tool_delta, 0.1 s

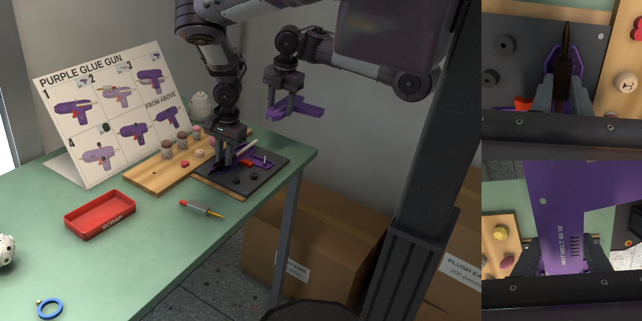R 154 572 1168, 0 100 0, 83 0 -56, 52. L -5 666 1017, 0 100 0, -82 0 57, 21. Base. Camera 705, 3 55 84, 100 -6 0

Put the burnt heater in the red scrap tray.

R500500500500500500490 L499500482500500500491 B500500500
